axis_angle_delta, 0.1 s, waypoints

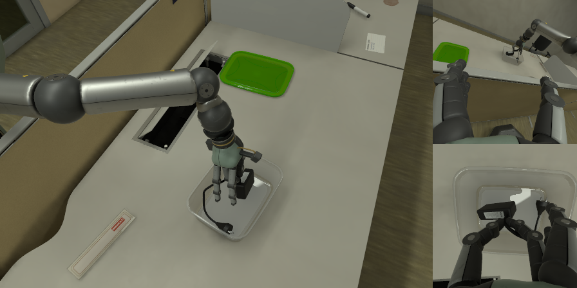R 692 -556 132, 19 -20 -96, -72 -69 0, 0, tips 0 -9 145, 23 77 145, 0 8 148, -23 82 144. L 503 105 376, 44 -85 -29, -78 -52 35, 126, tips 0 76 145, 23 -74 147, 0 -74 147, -23 -74 147. Camera 509 -964 910, 17 55 -81, 94 -33 -3

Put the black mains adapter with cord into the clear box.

right position: 0.1 0.5 -0.9; rotation: -0.78 -0.57 -0.25 0.7; thumb: 0.0 1.6 -0.8; index: 0.0 0.1 0.0; middle: 0.0 -2.6 -1.5; ring: 0.0 0.0 0.0
left position: 0.0 0.0 0.0; rotation: -0.06 -1.00 -0.06 0.1
